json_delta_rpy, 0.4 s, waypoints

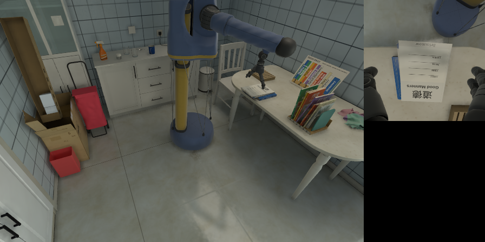R 556 -164 875, 0 1 -100, -38 93 1, 152, tips 0 -115 160, 15 114 162, -15 113 163. Base. Camera -90 -1807 1754, -2 77 -64, 100 3 1

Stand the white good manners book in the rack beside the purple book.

{"arm": {"position": {"x": 50.7, "y": 21.5, "z": -64.3}, "rotation": {"roll": -0.8, "pitch": -0.3, "yaw": 0.0}, "thumb": {"thumb_x": 0.0, "thumb_y": 0.7, "thumb_z": 0.8}, "index": {"index_x": 0.0, "index_y": 0.1, "index_z": -0.1}, "middle": {"middle_x": 0.0, "middle_y": 0.4, "middle_z": -0.4}}}
